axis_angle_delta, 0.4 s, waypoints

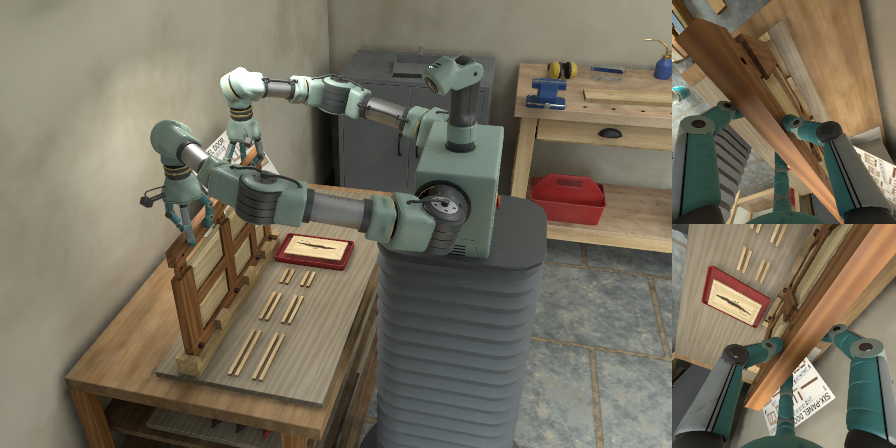R 617 -129 1186, 0 -1 -100, 100 0 0, 52, tips 0 -10 147, 38 25 147, -38 26 147. L 633 209 1185, 0 0 -100, 100 0 0, 54, tips 0 6 146, 40 -29 147, -40 -28 147. Base. Camera -71 1362 2012, 24 -81 -53, -96 -27 -3

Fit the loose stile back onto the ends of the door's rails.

right position: -0.2 0.0 -1.1; rotation: 0.35 -0.94 -0.02 0.6; gripper: 3.7; thumb: 0.0 0.9 -0.4; index: -0.1 -0.6 0.0; middle: 0.0 -0.5 -0.1
left position: 0.0 -0.1 -1.1; rotation: -0.34 -0.57 -0.75 0.7; gripper: 3.9; thumb: 0.0 -1.0 -0.5; index: 0.0 0.6 0.0; middle: 0.1 0.6 0.0
base: 0.0 0.0 0.0
